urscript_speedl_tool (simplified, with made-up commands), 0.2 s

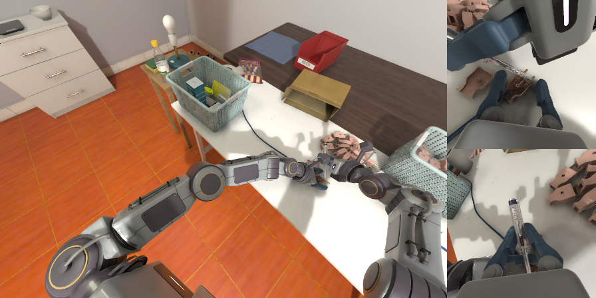R 371 494 250, -21 59 78, 97 25 6, 5. L 360 536 180, 88 47 -8, -9 0 -100, 48. Base. Camera 559, 0 87 50, 100 0 0

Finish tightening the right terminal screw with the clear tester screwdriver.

right: speedl(in_tool([0.000, 0.000, 0.000, 0.00, 0.00, 0.00]), a=5)
right: rq_move(255)
left: speedl(in_tool([-0.008, 0.000, 0.007, 0.00, 0.00, 0.00]), a=5)
left: rq_move(85)
set_base([0.000, 0.000, 0.00])
